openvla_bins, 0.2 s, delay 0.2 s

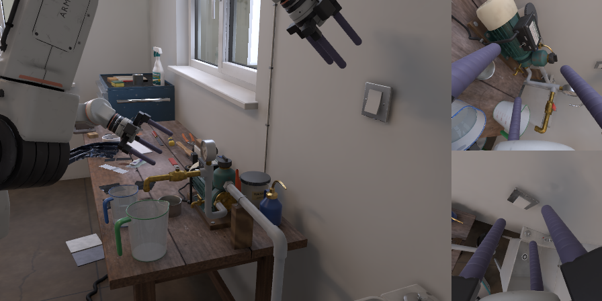R 270 -221 889, 70 65 31, 71 -69 -16, 73. L -224 -5 1319, 85 50 14, 52 -80 -29, 116. Camera 1425, 3 -95 -32

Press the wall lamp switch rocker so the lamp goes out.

127 127 127 128 129 128 255 128 128 128 128 128 128 255
